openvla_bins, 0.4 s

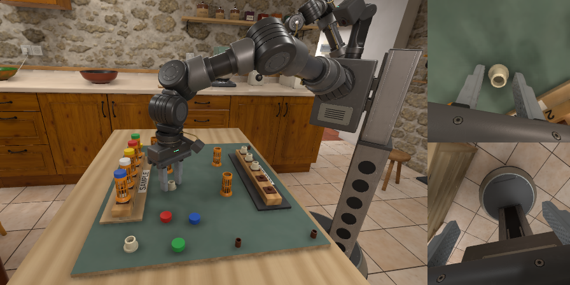R 357 -352 1096, -5 92 38, 58 -29 76, 110. L -119 113 620, -4 92 38, -64 27 -72, 38. Base. Camera 1222, 5 -92 -38

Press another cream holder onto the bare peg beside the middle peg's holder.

128 128 128 128 128 128 255 128 128 128 128 128 128 0 128 128 128
